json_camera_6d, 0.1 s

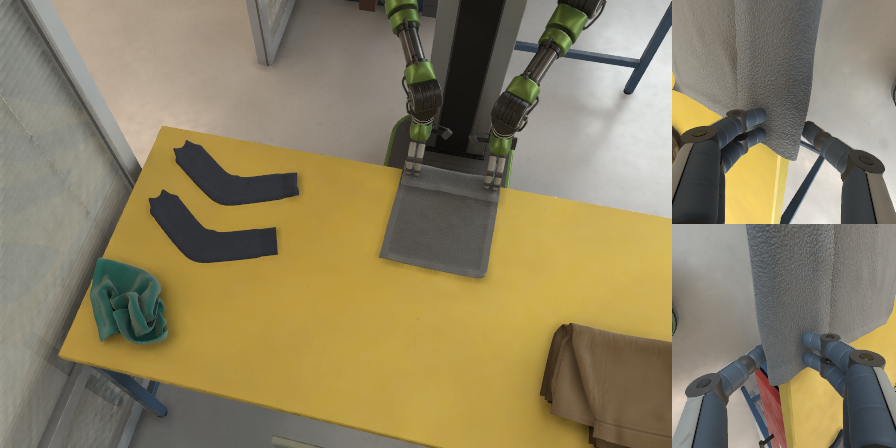R 219 -159 1804, -11 88 46, -21 43 -88, 33, tips 0 -24 146, 12 26 147, -12 26 147. L 428 -118 1774, -10 88 46, 21 -43 88, 34, tips 0 26 146, 12 -26 146, -12 -26 147. Base. Camera 2328, -3 -47 -88
{"right": {"position": [0.219, -0.159, 1.804], "rotation": [0.973, 0.187, -0.137, -0.207, 0.433, -0.877], "gripper": 0.033, "thumb": [0.000, -0.024, 0.146], "index": [0.012, 0.026, 0.147], "middle": [-0.012, 0.026, 0.147]}, "left": {"position": [0.428, -0.118, 1.774], "rotation": [-0.972, -0.187, 0.140, 0.209, -0.432, 0.877], "gripper": 0.034, "thumb": [0.000, 0.026, 0.146], "index": [0.012, -0.026, 0.146], "middle": [-0.012, -0.026, 0.147]}, "base": [0.000, 0.000, 0.000]}

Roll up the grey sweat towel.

{"right": {"position": [0.223, -0.161, 1.800], "rotation": [0.972, 0.189, -0.144, -0.202, 0.344, -0.917], "gripper": 0.024, "thumb": [0.000, -0.016, 0.143], "index": [0.012, 0.020, 0.145], "middle": [-0.012, 0.020, 0.145]}, "left": {"position": [0.423, -0.122, 1.772], "rotation": [-0.972, -0.188, 0.139, 0.197, -0.338, 0.920], "gripper": 0.028, "thumb": [0.000, 0.022, 0.145], "index": [0.012, -0.023, 0.146], "middle": [-0.012, -0.022, 0.146]}, "base": [0.000, 0.000, 0.000]}
